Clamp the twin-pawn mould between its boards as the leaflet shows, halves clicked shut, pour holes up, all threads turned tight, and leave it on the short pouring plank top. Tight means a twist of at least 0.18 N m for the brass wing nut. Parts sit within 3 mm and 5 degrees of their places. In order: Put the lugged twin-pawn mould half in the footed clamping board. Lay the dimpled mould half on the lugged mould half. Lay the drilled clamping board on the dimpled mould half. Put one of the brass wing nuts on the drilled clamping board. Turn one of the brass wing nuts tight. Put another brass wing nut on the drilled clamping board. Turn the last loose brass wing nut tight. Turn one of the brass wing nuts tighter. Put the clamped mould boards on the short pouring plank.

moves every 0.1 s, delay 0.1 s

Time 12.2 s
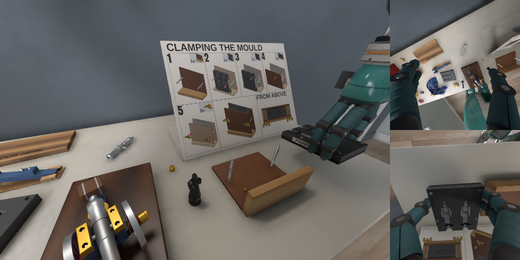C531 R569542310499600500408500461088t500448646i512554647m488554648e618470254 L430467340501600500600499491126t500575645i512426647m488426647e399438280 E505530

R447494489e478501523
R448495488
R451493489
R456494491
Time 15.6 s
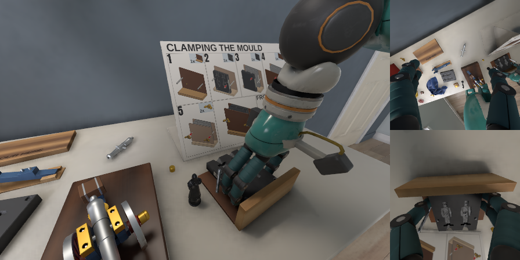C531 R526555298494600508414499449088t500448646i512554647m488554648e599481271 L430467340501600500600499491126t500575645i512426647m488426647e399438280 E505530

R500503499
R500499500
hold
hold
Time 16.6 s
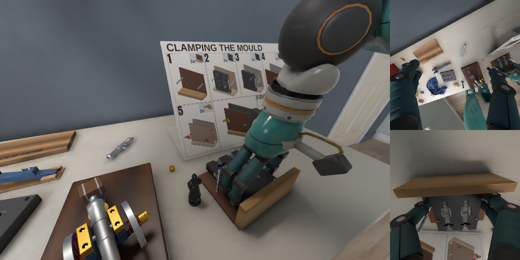C531 R526555298494600508414499449089t500448646i512554647m488554648e598481271 L430467340501600500600499491126t500575645i512426647m488426647e399438280 E505530

R500499500t500498500i500502500m500502500
Rt500498500i500503500m500503500
Rt500496500i500504500m500504500
Rt500487500i500511500m500512500
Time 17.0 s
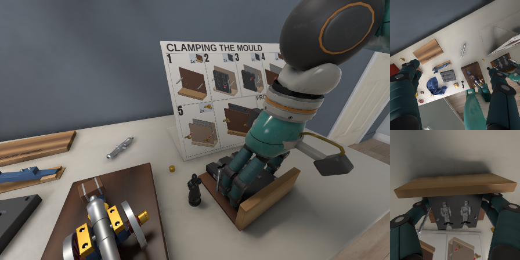C531 R526555298494600508414499449096t500445646i512557647m488557647e599481271 L430467340501600500600499491126t500575645i512426647m488426647e399438280 E505530

Rt500486499i500511500m500512499
Rt500492499i500505499m500506499
Rt500498500m500499500
Rt500501500i500498500m500498500 E502502
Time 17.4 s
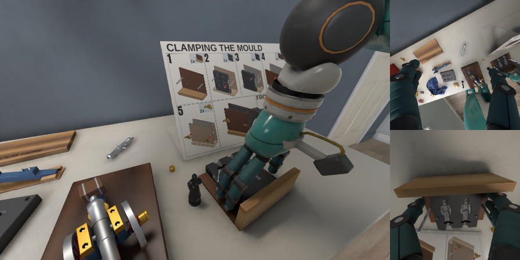C531 R526555298494600508414499449119t500432645i512568647m488568647e599481271 L430467340501600500600499491126t500575645i512426647m488426647e399438280 E505530

E517518
E541541
E559559
E556556
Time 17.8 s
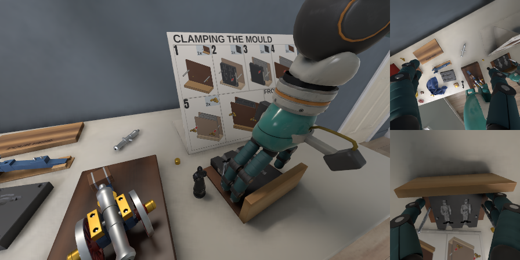C534 R530554297494600508411499455116t500433645i512566647m488566647e601480264 L437465345501600500599499485126t500575645i512426647m488426647e403437286 E509534

E537537
hold
hold
hold
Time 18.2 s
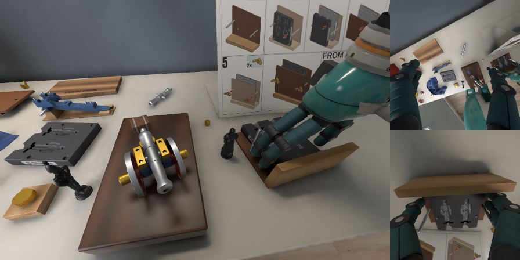C545 R543550291496600509404499473116t500433645i512566647m488566647e606476246 L461462356501600500594499466126t500575645i512426647m488426647e415433305 E520545

hold
hold
hold
R500488500t500493500i500507500m500507500 L496508494500494500500e488500496
R500474500t500492500i500508500m500508500 L491518487500487500500e475501492
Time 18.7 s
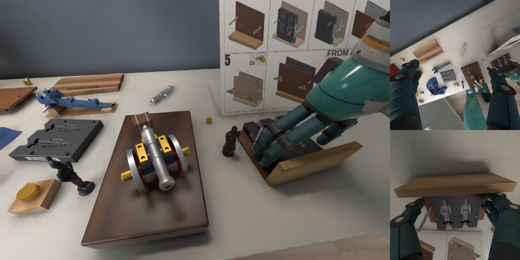C546 R543550290496600509404499473116t500433645i512566647m488566647e606476245 L461462356501600500594499467126t500575645i512426647m488426647e416433306 E520545

R499460500500501500500 L485528479500481500500e465505489
R498452501498502501500 L482536474499476499500
R496448505495507505500 L481539471499473499500
R492449509491514510500 L481540471499471500500
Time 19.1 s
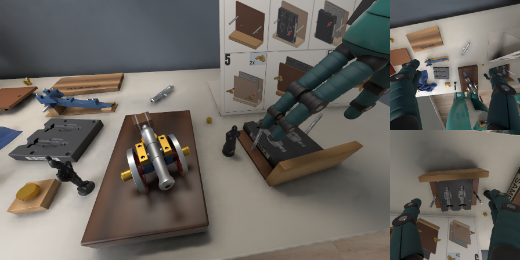C546 R543531291495600508403497476126t500425645i512574647m488574647e607467245 L455475347501600500600499497126t500575645i512426647m488426647e402435302 E520545

R488452513486520514500 L481541471500471500500
R486456515483524517500 L481540470500472499500
R485459516482526518500 L480540470499472499500
R485459516482527518500e493493506 L480540471499471500500
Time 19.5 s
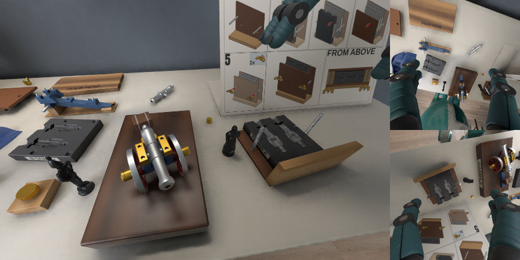C546 R537511296473596492404474511126t500425645i512574647m488574647e605461247 L447492334501600501592499539126t500575645i512426647m488426647e387439293 E520545

R485460515483527518500 L481540471499471500500
R485460515483527518500 L481539471499472500500
R486461515482526518500 L481540470499472500500
R486460515483526518500 L481539471500471500500
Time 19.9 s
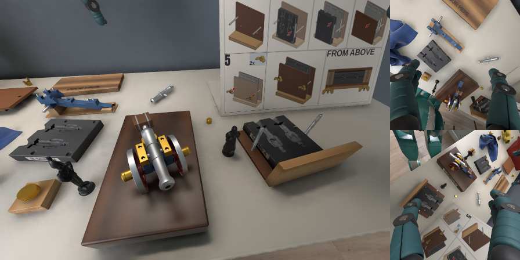C546 R530493303443581486428459556126t500425645i512574647m488574647e603459250 L438510321500600500567500574126t500575645i512426647m488426647e376442284 E520545

R485460514483527518500 L481539471500471500500
R485460513483527518500e505497495 L481538471499472499500
R486463513483525517500e506496494 L482537472499474499500
R487466512485522515500 L484533475500476500500
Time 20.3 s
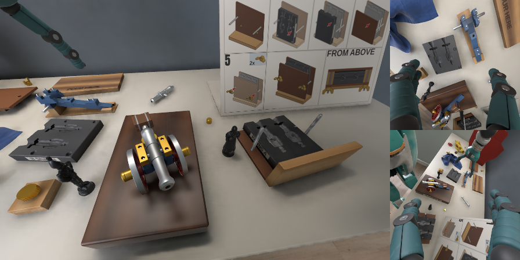C546 R523475310420560496468463587126t500425645i512574647m488574647e603459249 L430527309501600500530500595126t500575645i512426647m488426647e369444276 E520545

R489474509488518512500 L488526481499481500500
R493481506492513509500 L491518487499486500500
R497490504496507505500 L495510493
L499503498500498500500
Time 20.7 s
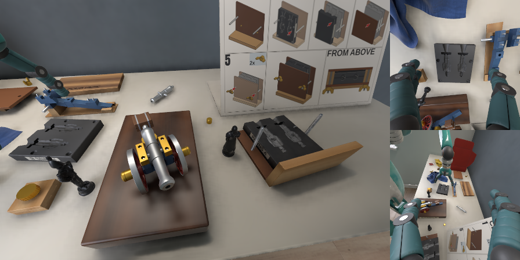C546 R519464314412546508495475597126t500425645i512574647m488574647e605458247 L425538301500600500505500600126t500575645i512426647m488426647e366445271 E520545

hold
hold
hold
L498507500t500495500i500505500m500505500
L496514501500500501500
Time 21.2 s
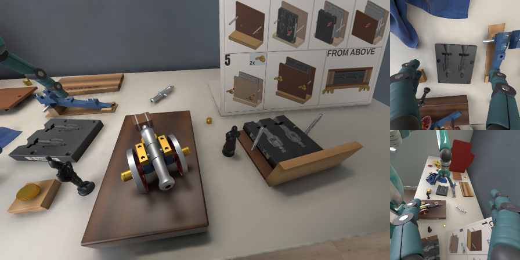C546 R519464314411545508496475597126t500425645i512574647m488574647e605458247 L425538301500600500504500600126t500575645i512426647m488426647e366445271 E520545

L496519501500499501500t500495500i500505500m500505500
L498520501t500496500i500504500m500504500
L498519500t500496500i500505500m500505500
L499516500
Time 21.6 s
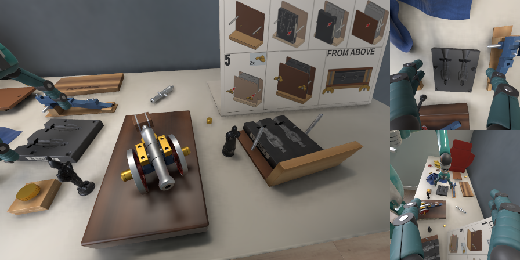C546 R519464314411545508496475597126t500425645i512574647m488574647e605458247 L423545302499600500504500600119t500569646i512432647m488432647e367448274 E520545

L499512500t500497500i500504500m500504500
L500509500i500504500m500504500
L500505500t500497500i500504500m500504500
Lt500497500i500504500m500504500
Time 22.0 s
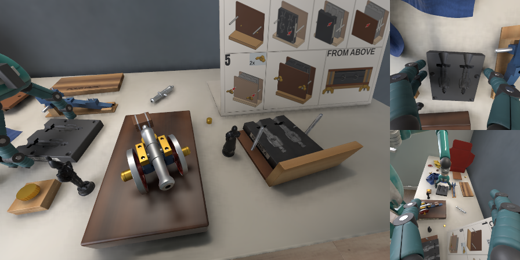C546 R519464314411546508496475597126t500425645i512574647m488574647e605458247 L423551302499600500504500600110t500565646i512438647m488438647e368450276 E520545

Lt500497500i500504500m500504500
Lt500497500i500504500m500504500
Lt500497500i500504500m500504500
Lt500497500i500504500m500504500
